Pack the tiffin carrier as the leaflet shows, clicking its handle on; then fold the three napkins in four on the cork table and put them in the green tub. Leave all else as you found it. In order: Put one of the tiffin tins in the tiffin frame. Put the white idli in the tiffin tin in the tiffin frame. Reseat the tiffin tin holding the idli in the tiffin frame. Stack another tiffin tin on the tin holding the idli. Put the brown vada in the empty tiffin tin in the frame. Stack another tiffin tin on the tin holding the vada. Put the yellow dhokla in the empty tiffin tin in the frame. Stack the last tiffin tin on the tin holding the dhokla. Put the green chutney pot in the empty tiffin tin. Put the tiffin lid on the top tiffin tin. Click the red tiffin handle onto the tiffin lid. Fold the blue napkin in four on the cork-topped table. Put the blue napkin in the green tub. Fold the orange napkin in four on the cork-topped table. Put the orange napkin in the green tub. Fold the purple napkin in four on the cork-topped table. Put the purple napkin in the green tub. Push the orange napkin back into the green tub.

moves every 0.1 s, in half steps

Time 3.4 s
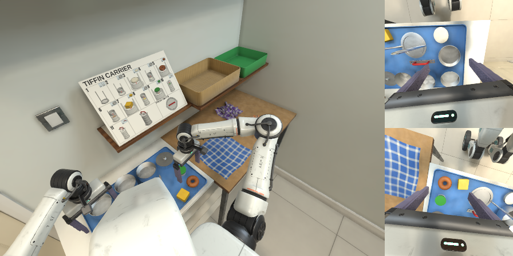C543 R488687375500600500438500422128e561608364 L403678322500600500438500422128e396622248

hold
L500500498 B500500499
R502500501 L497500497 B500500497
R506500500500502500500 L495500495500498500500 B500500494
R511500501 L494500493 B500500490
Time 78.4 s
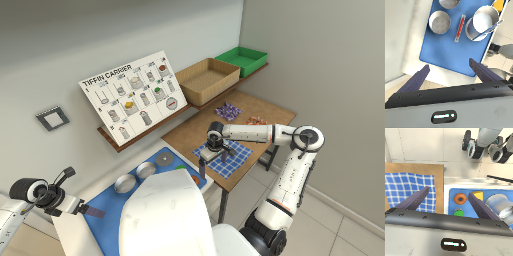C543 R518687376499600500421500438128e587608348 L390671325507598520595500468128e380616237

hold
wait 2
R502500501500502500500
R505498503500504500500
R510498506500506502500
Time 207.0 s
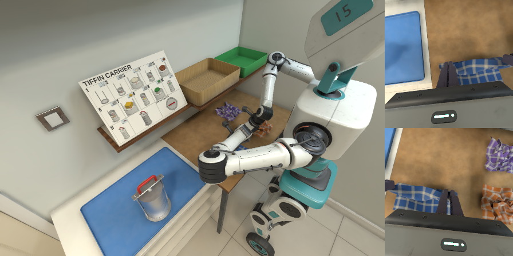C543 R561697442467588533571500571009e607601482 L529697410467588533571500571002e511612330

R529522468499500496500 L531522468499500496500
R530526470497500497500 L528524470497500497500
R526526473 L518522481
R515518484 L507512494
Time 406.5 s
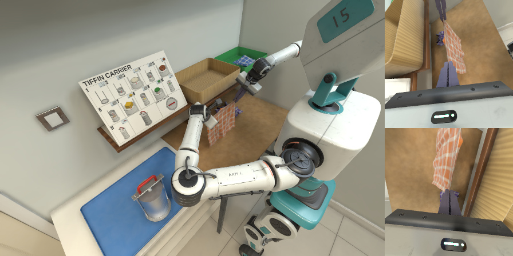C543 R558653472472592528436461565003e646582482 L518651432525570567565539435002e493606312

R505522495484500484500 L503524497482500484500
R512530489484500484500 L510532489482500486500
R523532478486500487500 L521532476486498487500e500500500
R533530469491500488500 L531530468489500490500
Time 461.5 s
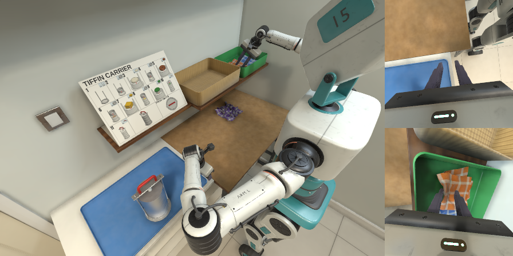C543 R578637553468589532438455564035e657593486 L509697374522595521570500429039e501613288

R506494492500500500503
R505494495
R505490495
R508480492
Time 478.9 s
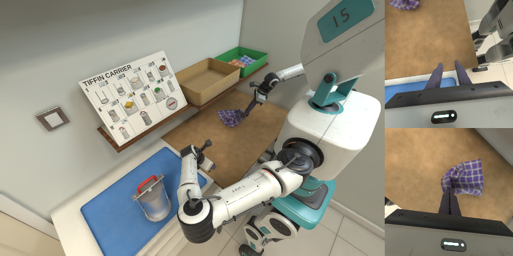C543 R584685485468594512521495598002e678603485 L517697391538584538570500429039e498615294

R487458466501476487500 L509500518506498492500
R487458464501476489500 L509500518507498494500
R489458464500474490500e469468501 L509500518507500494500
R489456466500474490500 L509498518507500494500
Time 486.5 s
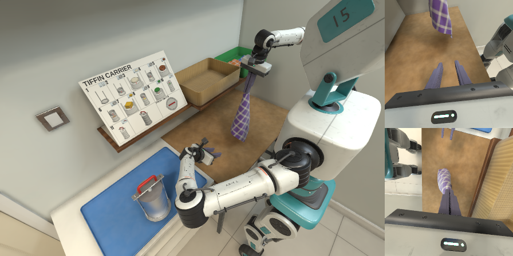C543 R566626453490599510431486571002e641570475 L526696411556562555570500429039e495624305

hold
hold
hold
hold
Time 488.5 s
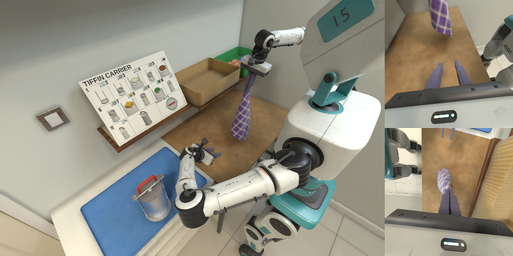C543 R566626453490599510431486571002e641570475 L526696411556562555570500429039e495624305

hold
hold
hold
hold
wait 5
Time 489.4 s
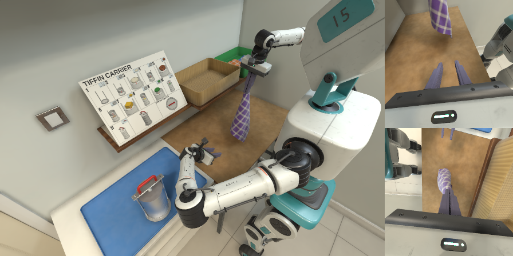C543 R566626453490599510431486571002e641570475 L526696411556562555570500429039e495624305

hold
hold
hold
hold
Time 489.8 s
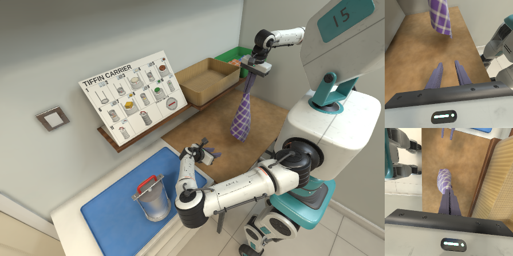C543 R566626453490599510431486571002e641570475 L526696411556562555570500429039e495624305

hold
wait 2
R500500500500494500500
R498500500500488500500
R498500500501482498500
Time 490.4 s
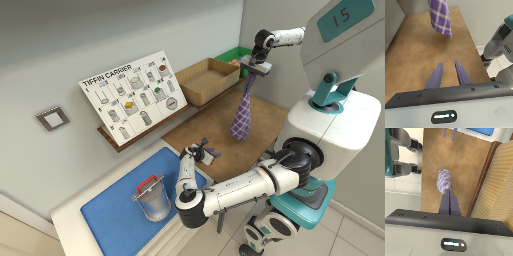C543 R566627453490599510426486566002e642571476 L526696411556562555570500429039e495624305

R498500500501476498500
R498500500501474498500
R498500500501472498500e498500500
R498500500501470496500
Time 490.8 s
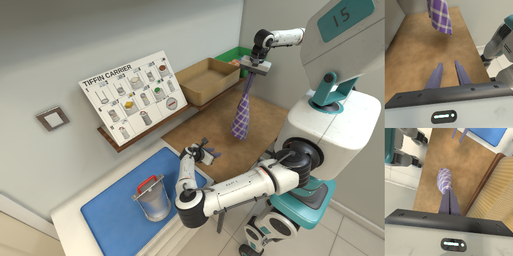C543 R566626453490599509414487549002e641572476 L526696411556562555570500429039e495624305

R496500501501472496500
R496500501501472498500
R498500500501470498500
R500500500501470498500
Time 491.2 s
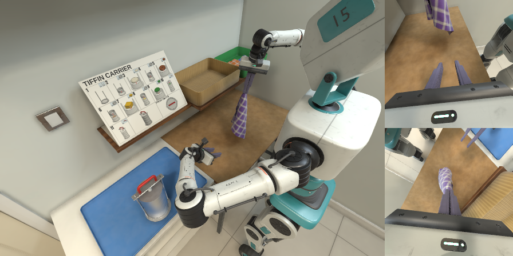C543 R565627453491599507405489528002e640573477 L526696411556562555570500429039e495624305

R498500499501472498500
R498500499501472496500
R498500500503472495500
R498500500503472497500
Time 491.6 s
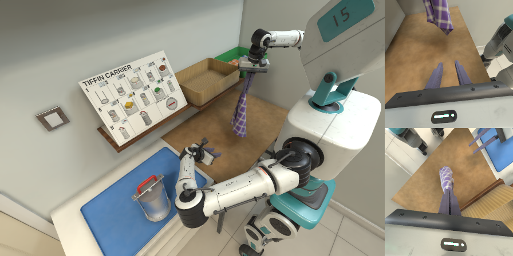C543 R565627453492599507401492507002e638574477 L526696411556562555570500429039e495624305

R498500500501470498500
R496500501501470498500
R496500499501472498500
R495500497501472498500e498500499
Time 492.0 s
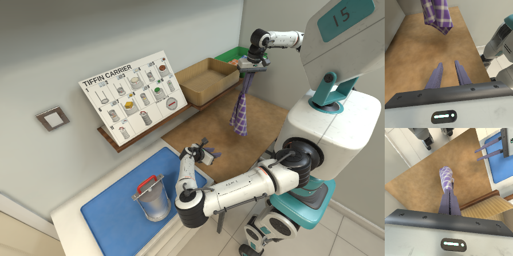C543 R564627453492600506402493484002e637576478 L526696411556562555570500429039e495624305

R496500499502472500500
R496500499504472499500
R495500497503472497500
R495500497501470498500
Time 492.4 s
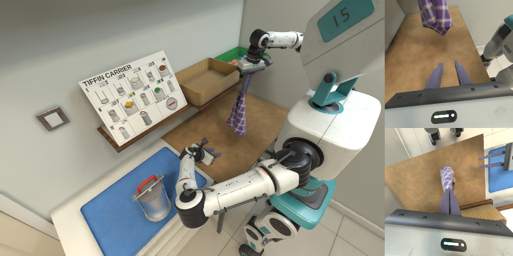C543 R563627453492599507407495462002e635576477 L526696411556562555570500429039e495624305

R495500497502470500500
R495500497502472500500
R495500497501472498500
R495500497503470497500
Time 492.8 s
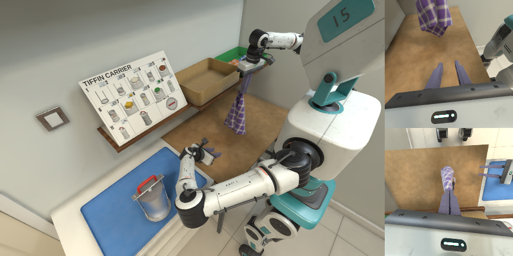C543 R562627452492599506418497442002e634578478 L526696411556562555570500429039e495624305

R495500497504470499500
R498500499502472500500
R498500499501472498500
R496500499501474498500
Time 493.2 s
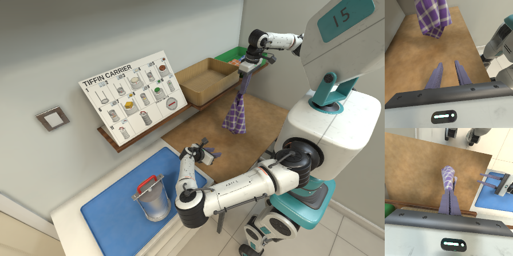C543 R561627452492599506433499426002e633579478 L526696411556562555570500429039e495624305

R495500497502478500500e498498499
R497500497502484500500
R498500499502490500500
R498500500500494500500
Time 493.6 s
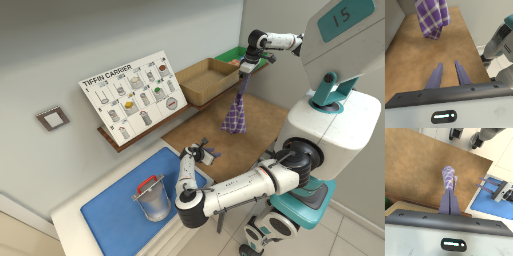C543 R560627451491599506442500419002e632579478 L526696411556562555570500429039e495624305

hold
hold
hold
hold
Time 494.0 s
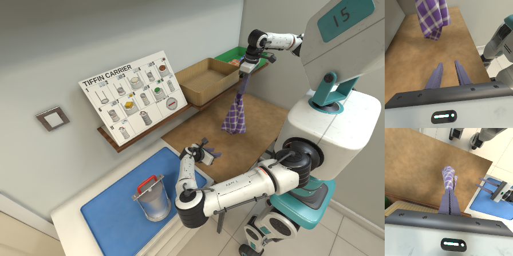C543 R560627451491599506442500418002e632579478 L526696411556562555570500429039e495624305

hold
hold
hold
hold
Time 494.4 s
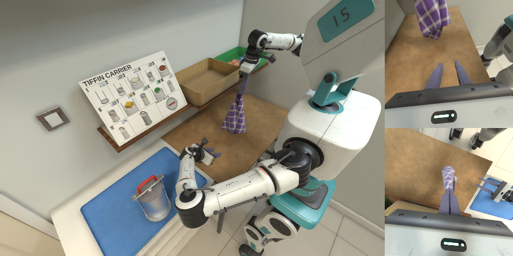C543 R560627451491599506442500418002e632579478 L526696411556562555570500429039e495624305

hold
hold
hold
hold
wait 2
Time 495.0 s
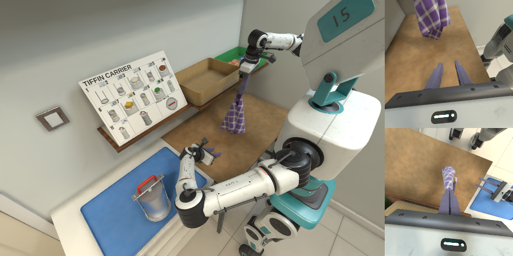C543 R560627451491599506442500418002e632579478 L526696411556562555570500429039e495624305

hold
hold
hold
hold
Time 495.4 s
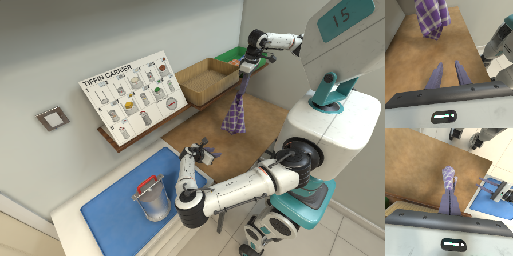C543 R560627451491599506442500418002e632579478 L526696411556562555570500429039e495624305

hold
hold
hold
hold
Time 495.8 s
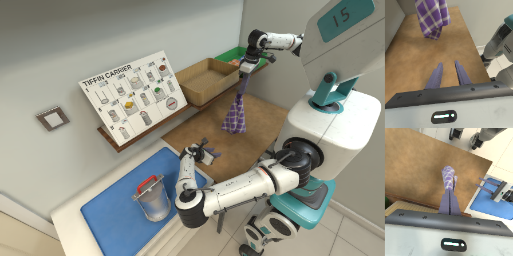C543 R560627451491599506442500418002e632579478 L526696411556562555570500429039e495624305

hold
R497500495 L499500496500500502500
R491502490 L496500491499500502500
R485502483498500500500 L492502484495498505500
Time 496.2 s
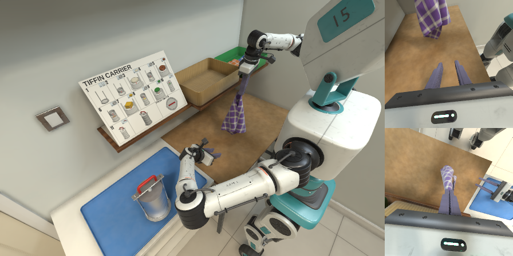C543 R559627450491599506442500419002e631579477 L526696409555563554570500429039e495623304

R482502476497500503500 L490502478492500508500
R476500469497500503500 L489502472490500509500
R470500464497500503500 L485502467488500511500e502476485
R467502459495500503500 L483502463486500512500
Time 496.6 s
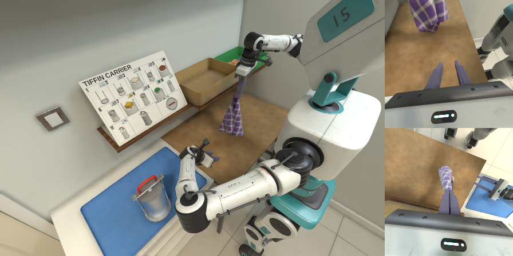C543 R553627443490599503442496419002e625579475 L523696403550572549570500429039e496620301

R467502457495500503500 L481502464487500514500
R467502459495498503500 L484502461487500514500
R467502459495498503500 L482502461486500512500
R467502459495500503500e472494478 L482502461486502512500
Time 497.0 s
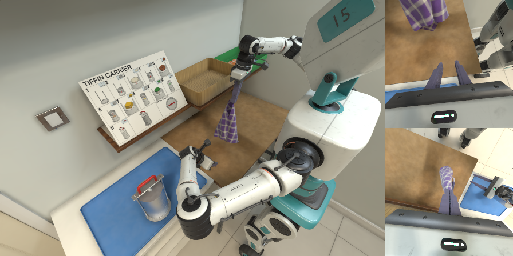C543 R546627433488599499443492419002e618579471 L519697394542581542571500429039e497616296

R465504459495500503500 L482502461487502514500
R465502459495500503500 L482502461487500514500
R467502459495500503500 L483502463486500512500
R467502459495500503500 L483502463486500512500
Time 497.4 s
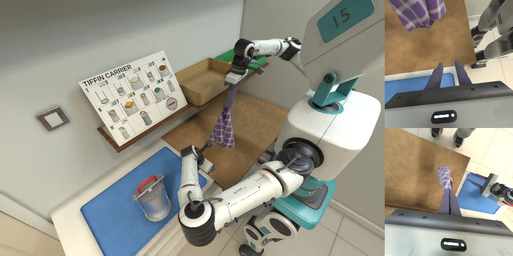C543 R538628424486599495442488419002e611578466 L515697385534588533570500429039e499614292

R467502459495500503500 L482500461487500514500
R468502461497500503500 L483500463489500513500
R470502464497500505500 L485500467488500511500
R476502469497500503500 L489502472490500509500
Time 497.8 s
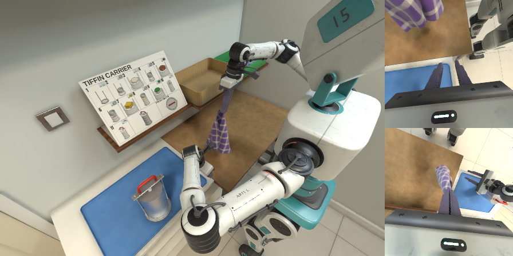C543 R531629416484598493443484419002e605579461 L511697378525593525570500429039e501614289

R482500478497500503500 L490500478493500506500
R488500484 L492500484495500505500
R491500490 L496500491497500503500
hold
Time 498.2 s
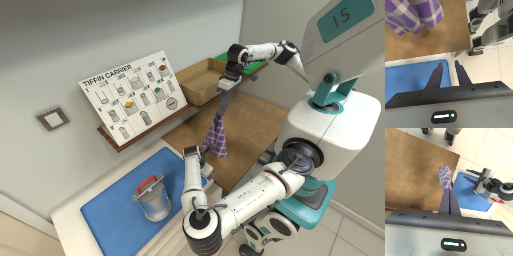C543 R529629412483598491443483420002e602579458 L510697374522595522571500429039e502613287

hold
hold
hold
hold
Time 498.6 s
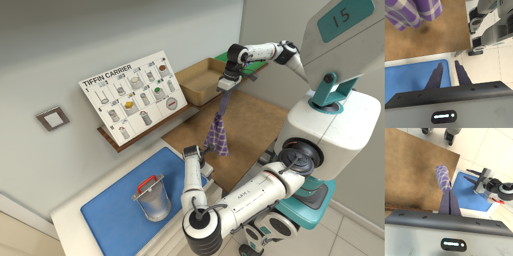C543 R529629413482598491443483420002e602579458 L510697374522595522571500429039e502613287

hold
hold
hold
hold
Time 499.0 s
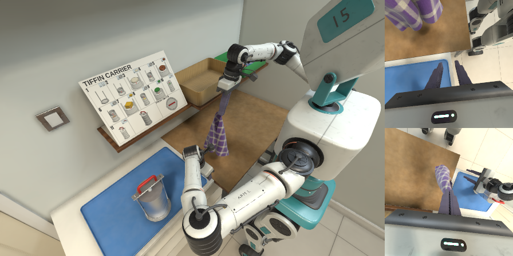C543 R529629413483598491443483420002e602579458 L510697374522595522571500429039e502613287

hold
R502512501
R505524503
R511534510
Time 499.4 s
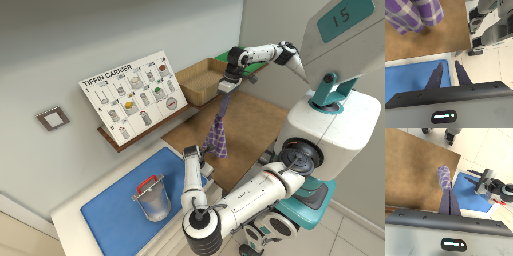C543 R529632413482598492443483420002e602580459 L510697374522595522571500429039e502613287

R517540518498500499500
R530534530
R541522539e541506541
R546516542500498498500
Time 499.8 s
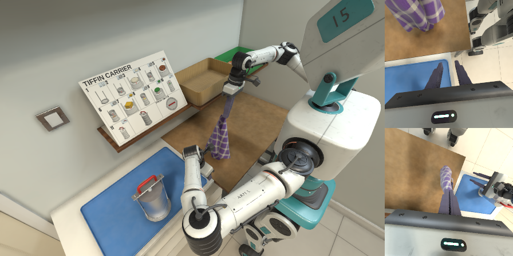C543 R537639420483598490443482420002e609584467 L510697375522595522571500429039e502613287

R548518542499498496500
R546526542
R543532541
R540536537500500498500
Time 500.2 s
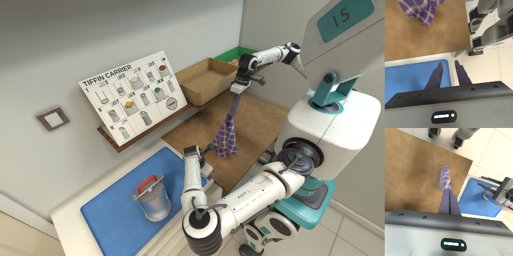C543 R547645429484598490443482420002e619588476 L510697375522595522571500429039e502613287

R538538536
R538540536499500496500
R538540538
R538542536
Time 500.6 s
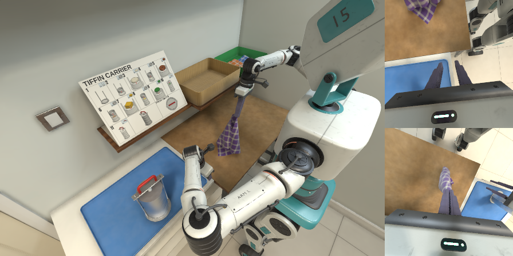C543 R555654437486598489443483420002e628593482 L510697374522595522571500429039e502613287

R537544534
R537544534498500499500e546522517
R535544534e547518515
R535546533e545522514
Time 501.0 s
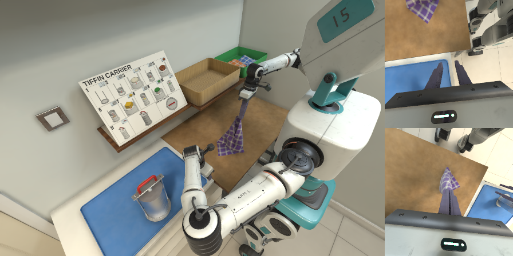C543 R563664445486598488443482420002e639599486 L510697374522595522571500429039e502613287

R535546533500498498500
R535546533
R535546533500500498500
R535546533499500496500
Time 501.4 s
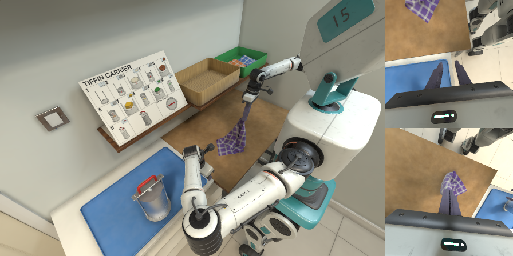C543 R571675452488598487443482420002e649605488 L510697374522595522571500429039e502613287

R534546531
R534546531500500498500
R537548532500500498500
R535548533500500498500
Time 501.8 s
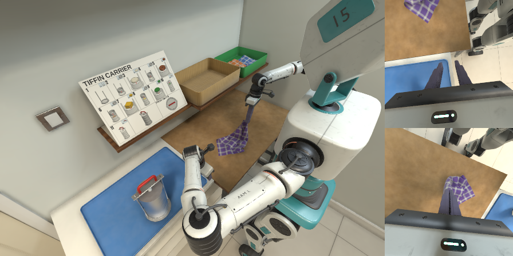C543 R579685459489598486443483420002e657610489 L510697374522595522571500429039e502613287

R533548533
R532548531
R532546531500500500500
R530544530
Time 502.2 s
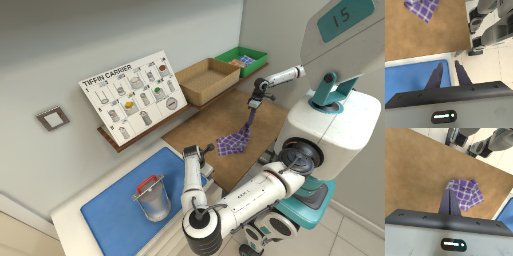C543 R587696466490598486443482420002e665614488 L510697374522595522571500429039e502613287

R525540525
R519528518
R511516512
R506508507
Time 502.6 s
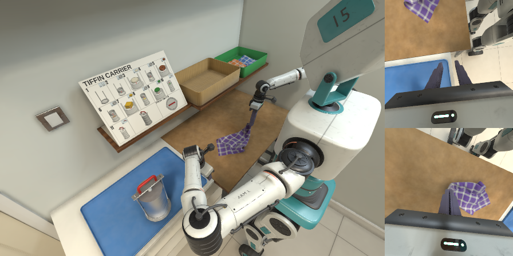C543 R590701470490598486443483420002e670617487 L510697374522595522571500429039e502613287

hold
hold
hold
L507502513
L517502529503500497500
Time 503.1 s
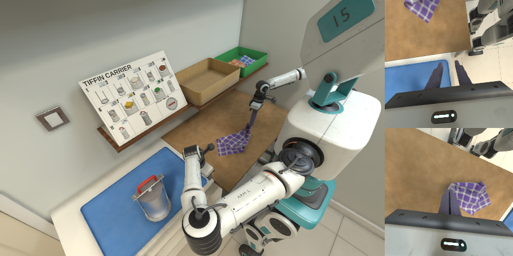C543 R590701470490599486443483420002e670617487 L510697376522595522571500429039e501613288

L529504549506500492500e480496534
L536506563510500489500
L541504572512500491500
L544504576512500489500
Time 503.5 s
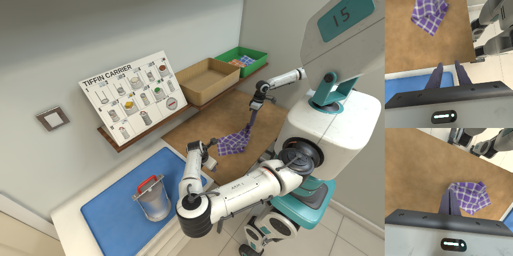C543 R590701470490599486443483420002e670617487 L518698389529592528570500429039e496614298

L544506576512500489500
L544506576512500489500
L546506575514500488500e486510559
Re498496500 L545510573514500488500
